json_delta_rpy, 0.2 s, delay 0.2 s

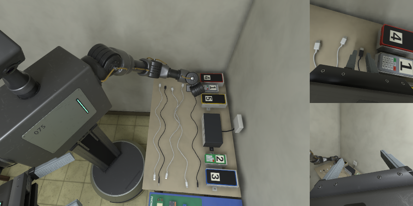R 389 -67 746, 36 93 -7, 86 -30 41, 110. L 251 720 48, -37 52 -77, 82 57 0, 27. Base. Camera 569 10 1104, -37 36 -86, 78 62 -7

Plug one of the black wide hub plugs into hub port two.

{"left": {"position": {"x": -1.7, "y": 4.3, "z": -12.0}}}
